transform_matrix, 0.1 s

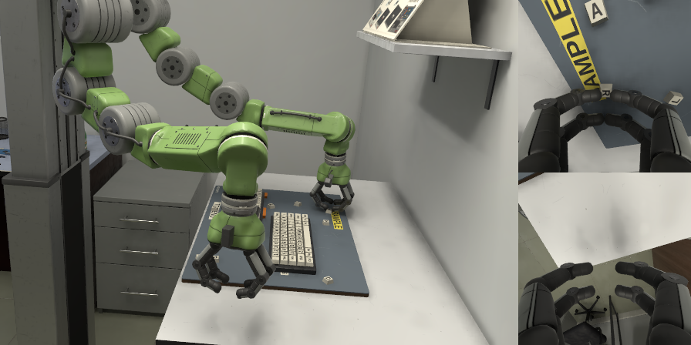R 407 -475 95, -2 -5 -100, 96 -28 0, 28, tips 18 -22 131, 18 22 131, -18 22 131, -18 -22 131. L 643 159 19, 5 15 -99, -95 32 0, 10, tips 18 14 131, 18 -12 131, -18 -8 129, -18 8 129. Base. Camera 459 -1273 575, -2 95 -31, 100 5 7
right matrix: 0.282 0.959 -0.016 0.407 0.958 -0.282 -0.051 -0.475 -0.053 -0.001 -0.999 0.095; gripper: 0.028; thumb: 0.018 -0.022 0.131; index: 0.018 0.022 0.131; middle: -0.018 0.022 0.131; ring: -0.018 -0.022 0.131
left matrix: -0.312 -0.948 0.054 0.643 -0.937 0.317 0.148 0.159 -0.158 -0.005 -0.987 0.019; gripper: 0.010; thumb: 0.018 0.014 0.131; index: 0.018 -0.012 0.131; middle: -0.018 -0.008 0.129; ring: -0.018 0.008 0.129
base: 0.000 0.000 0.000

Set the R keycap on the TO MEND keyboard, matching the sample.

right matrix: 0.282 0.959 -0.016 0.407 0.958 -0.282 -0.051 -0.475 -0.053 -0.001 -0.999 0.096; gripper: 0.027
left matrix: -0.325 -0.944 0.056 0.643 -0.932 0.330 0.148 0.159 -0.158 -0.004 -0.987 0.039; gripper: 0.000; thumb: 0.018 0.012 0.130; index: 0.018 -0.007 0.129; middle: -0.018 -0.007 0.129; ring: -0.018 0.007 0.129
